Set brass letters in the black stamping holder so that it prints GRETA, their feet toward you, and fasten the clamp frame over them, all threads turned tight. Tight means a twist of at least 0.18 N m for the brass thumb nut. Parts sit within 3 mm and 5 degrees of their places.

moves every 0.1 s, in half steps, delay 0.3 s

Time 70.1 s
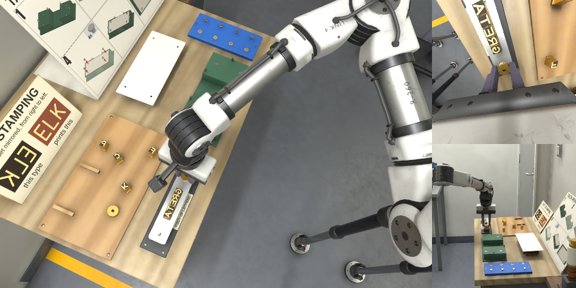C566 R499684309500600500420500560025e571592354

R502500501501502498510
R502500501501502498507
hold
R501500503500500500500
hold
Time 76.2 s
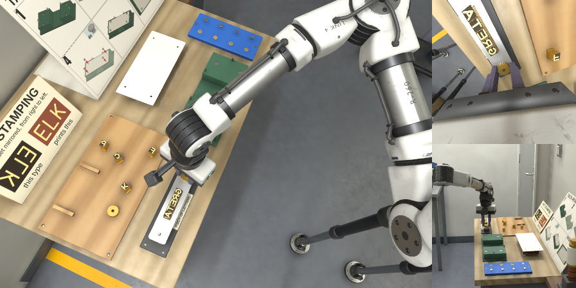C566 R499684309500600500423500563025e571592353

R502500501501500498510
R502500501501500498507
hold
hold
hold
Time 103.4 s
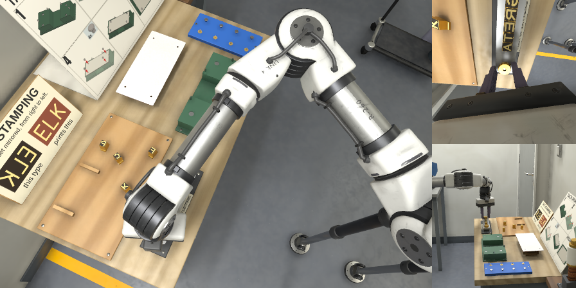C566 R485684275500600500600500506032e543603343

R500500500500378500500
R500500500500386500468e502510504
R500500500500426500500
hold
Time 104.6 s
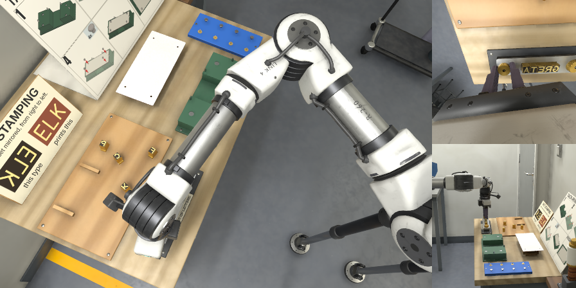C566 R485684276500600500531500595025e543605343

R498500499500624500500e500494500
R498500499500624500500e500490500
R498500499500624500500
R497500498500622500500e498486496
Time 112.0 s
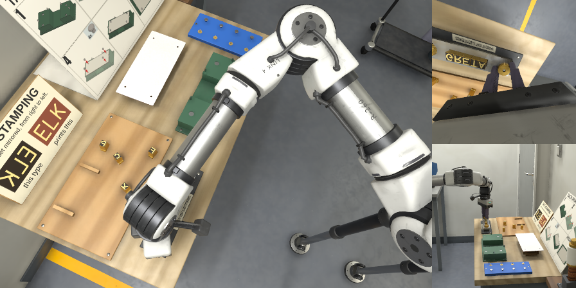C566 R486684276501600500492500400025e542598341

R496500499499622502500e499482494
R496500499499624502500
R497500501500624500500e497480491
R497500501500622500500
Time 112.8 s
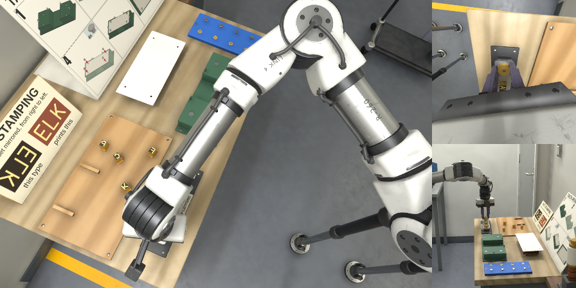C566 R486684275500600500404500528025e541592339

hold
R499500502500500500510
R499500502500500500507
hold
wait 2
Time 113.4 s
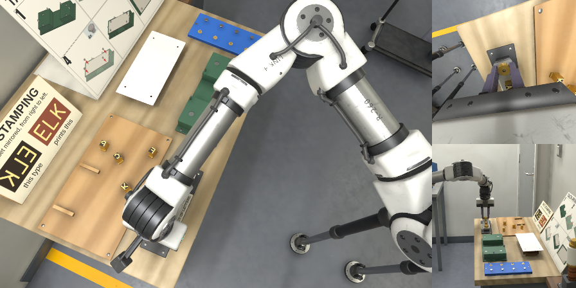C566 R485684275500600500408500540025e542592339

R500500500
R500500500500472500500e500498500
R500500500500424500500
R500500500500390500500e501512506
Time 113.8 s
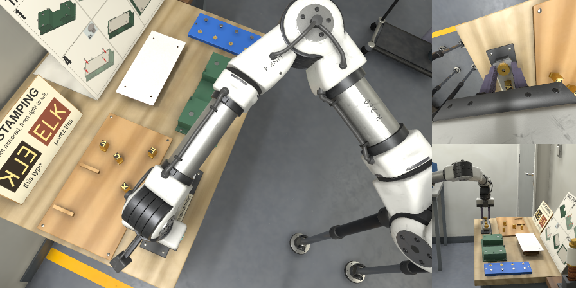C566 R485684276500600500408500540032e542592339

R500500500500380500500
R500500500500378500500e503514507
R500500500500378500500
R500500500502378501500e503514507
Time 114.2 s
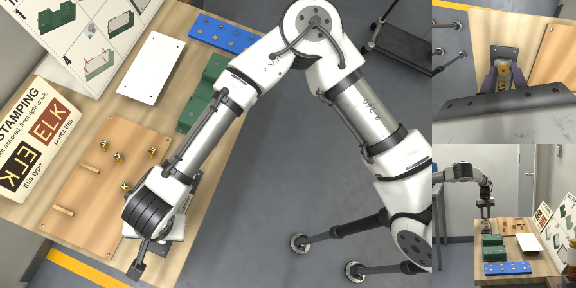C566 R485684276500600500401500483032e542595340

R500500500500378500500e503512507
R500500500500378500500
R500500500500378500500e501512503
R500502500500378500500
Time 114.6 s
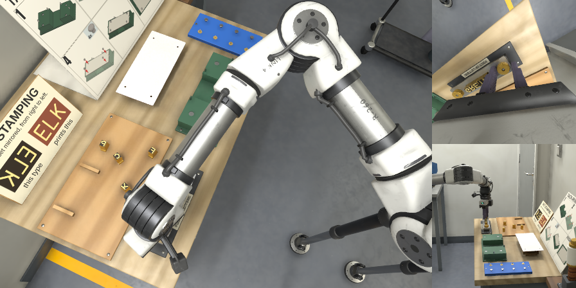C566 R485684276500600500442500418032e542597341

R500500500500378500500e502508504
R500500500500378500500
R500500500502378501500e502506504
R500500500502378501500
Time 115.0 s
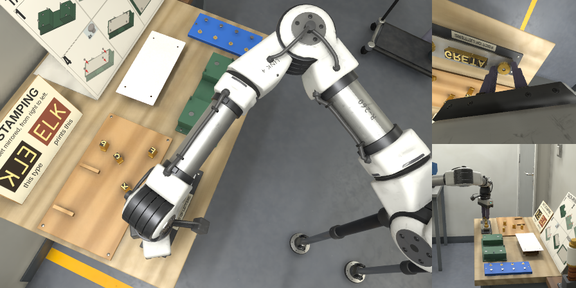C566 R485684276500600500528500404032e542600342

R500500500500378500500e502508504
R500500500500378500500
R500500500500378500500e502506504
R500500500500378500500
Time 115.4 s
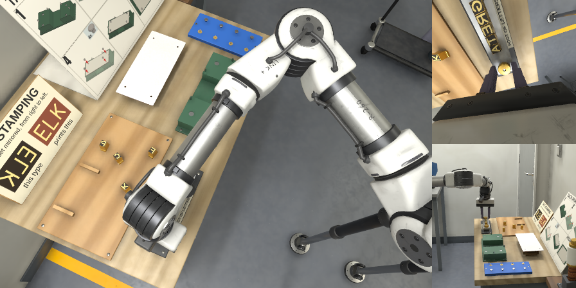C566 R485684275500600500596500473032e543603342

R500500500500378500500e500504500
R500502500500378500500
R500500500502378501500e498504499
R500500500499404502468
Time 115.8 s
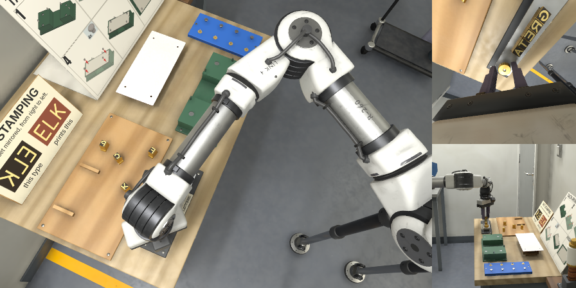C566 R485684276500600500581500558032e543605343

R500500500499452502500
R500500500
hold
R500500500500500500500
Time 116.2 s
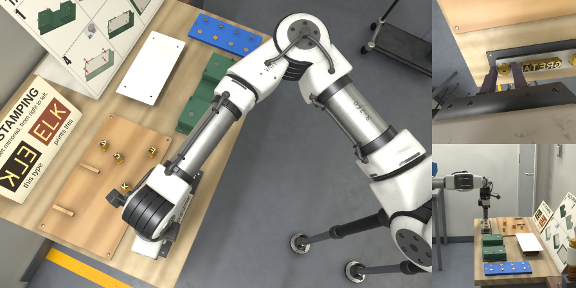C566 R485684276500600500519500598032e543606343

hold
R500500500500526500500e496492495
R500500500500574500500
R500500500500610500500e496492495
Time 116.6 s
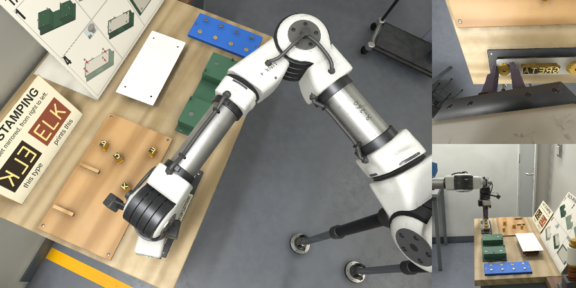C566 R485684276500600500517500599025e543606343

R498500499500622500500
R498500499498622499500e496490495
R498500499498622499500
R498500499498622499500e498490496
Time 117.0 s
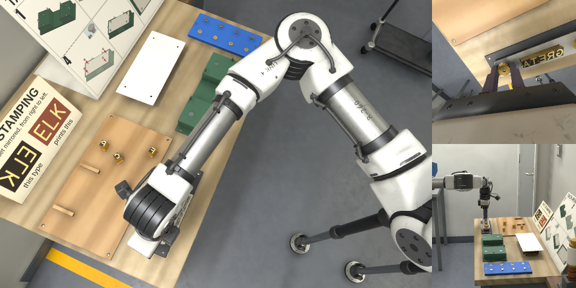C566 R485684276500600500568500573025e543605343

R498500499500622500500
R497500498500622500500e496488495
R497500498500622500500
R497500498499622502500e498490496
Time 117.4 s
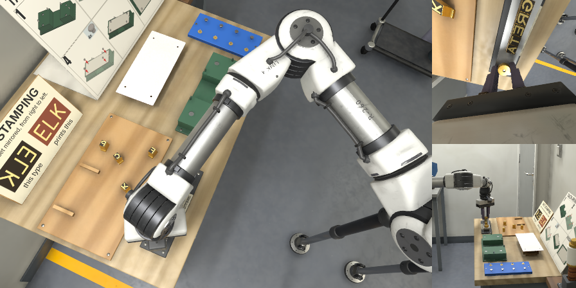C566 R486684276500600500600500492025e543603343

R497500498499622502500
R497500498499622502500e499488497
R496500499499624502500
R496500499499624502500e499488497
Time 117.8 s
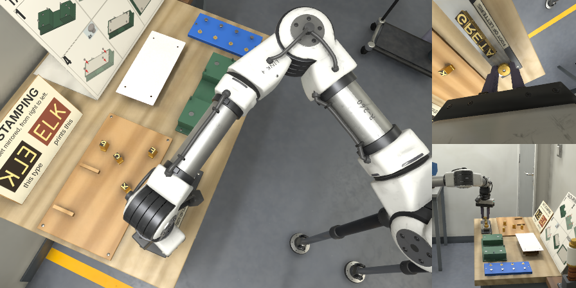C566 R486684276500600501556500417025e542601342

R496500499499622502500e497484493
R496500499499622502500
R496500499499622502500e499486494
R496500499499622502500
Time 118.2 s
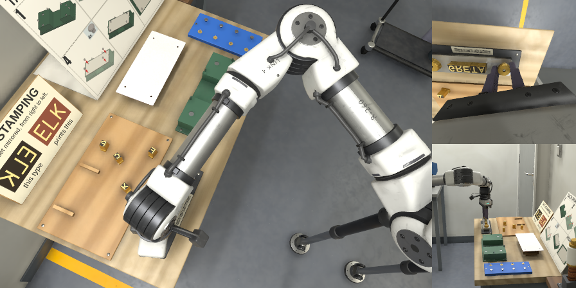C566 R486684276500600501470501405025e542598341

R497500501499622502500e501482496
R497500501499622502500
R497500501499622502500e498480492
R497500501500596500500
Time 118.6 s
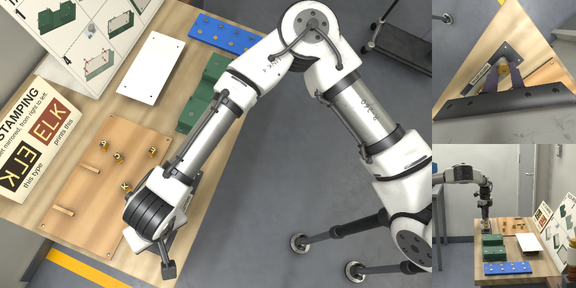C566 R486684275501600500407501464025e542595340

R497500501500548500500
R497500501500514500500
hold
hold
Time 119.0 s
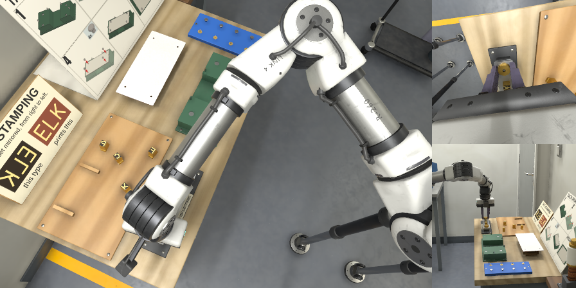C566 R486684275501600500407500538025e541592339

R499500502500498500510
R499500502500498500507
hold
hold
R500500500500500500500
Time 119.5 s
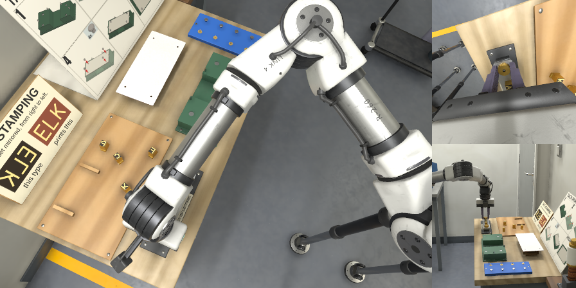C566 R485684275500600500408500540025e541592339

hold
R500500500500472500500
R500500500500424500500e501508503
R500500500500392500500
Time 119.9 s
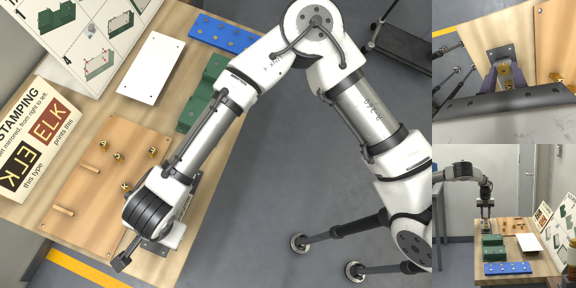C566 R485684276500600500408500540032e541592339

R500500500502380501500e503514507
R500500500500378500500
R500500500500378500500e501514506
R500500500500378500500
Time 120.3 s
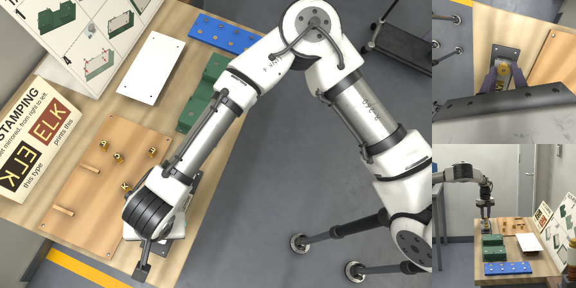C566 R485684276500600500404500472032e542595340

R500500500500378500500e501508503
R500500500500378500500
R500500500502378501500e501510503
R500500500502378501500
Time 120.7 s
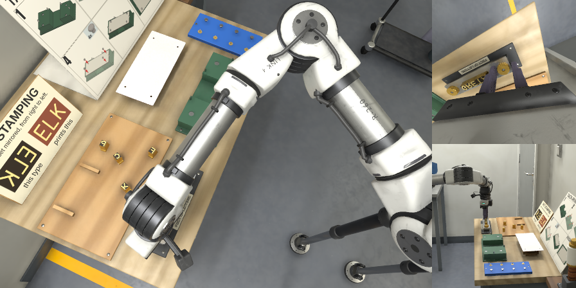C566 R485684275500600500462500408032e542598341

R500500500500378500500e501510503
R500500500500380500500
R499500502500380500500e502510504
R500500500500378500500
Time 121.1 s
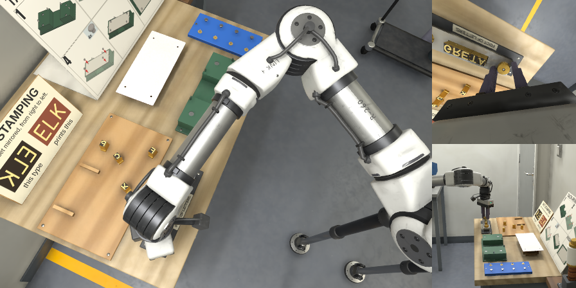C566 R485684275500600500549500413032e542601342

R500500500502378501500e498504499
R500500500502378501500
R500500500500378500500e498504499
R500502500500378500500
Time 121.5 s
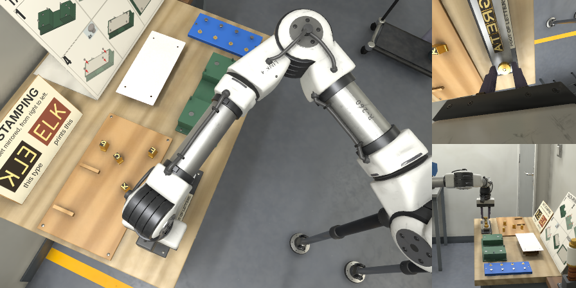C566 R485684276500600500599500483032e543603343

R500500500500378500500e502508504
R500500500500378500500
R500500500500378500500e500502500
R500500500502378501500
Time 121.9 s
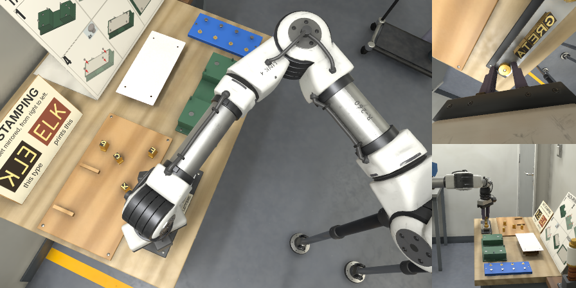C566 R485684276500600500575500566032e543605343

R500500500501378503500e500504500
R501500498500378500500
R500500500500378500500e500502500
R500500500500406500468
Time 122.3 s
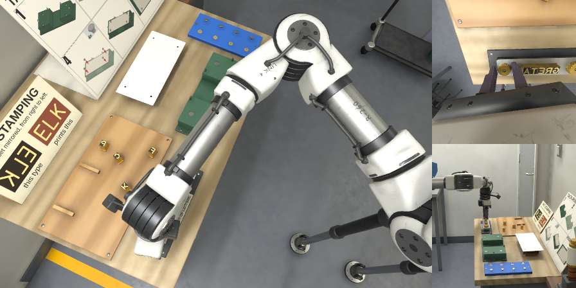C566 R485684275500600500495500600032e543606343

R500500500500454500500
hold
R500500500500498500500
hold
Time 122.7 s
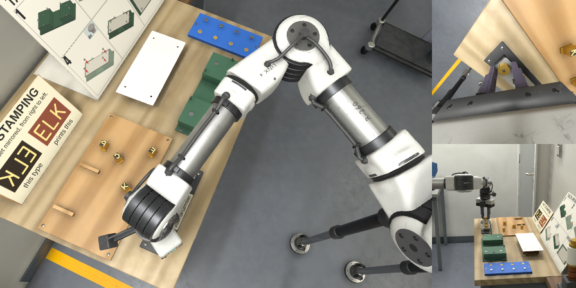C566 R485684275500600500435500576032e543607343

hold
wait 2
R499500502500548500500
R499500502500596500500e500496500
R500500500500616500500
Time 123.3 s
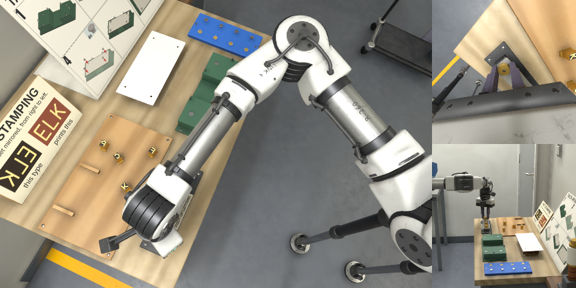C566 R485684275500600500434500576025e543607343

R500500500500616500500e502492501
R500500500500616500500e498488496
R500500500500616500500
R500500500500618500500e502496501
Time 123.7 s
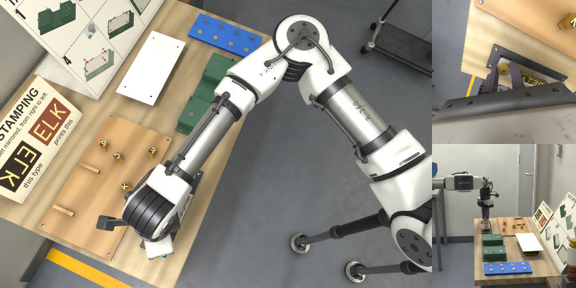C566 R485684276500600500495500600025e543606343

R498500499500618500500e500492500
R499500497500616500500
R499500497500616500500e500492500
R499500497497616501500e501490498
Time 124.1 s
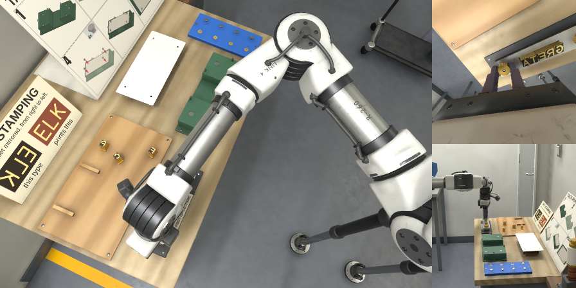C566 R485684276500600500572500569025e543605343

R498500499497616501500
R497500498499618502500e498492496
R497500498500618500500
R497500498500616500500e496488495
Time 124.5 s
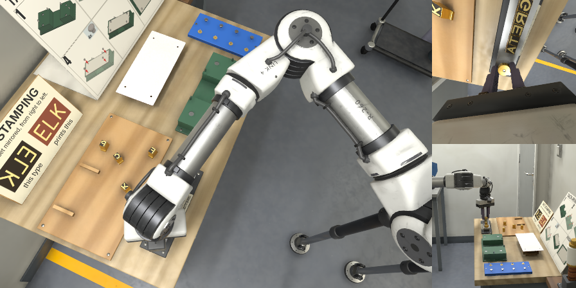C566 R486684276500600500600500502025e543603343

R497500498499616502500
R497500498499618502500e499488497
R496500499499618502500
R496500499499616502500e497486493
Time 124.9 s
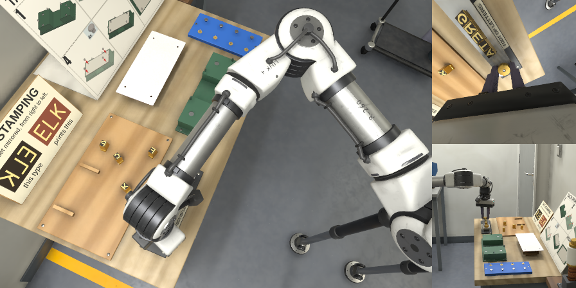C566 R486684276501600501558500419025e542601342

R496500499499616502500
R496500499499618502500e497486493
R496500499499618502500
R496500499499618502500e497484493
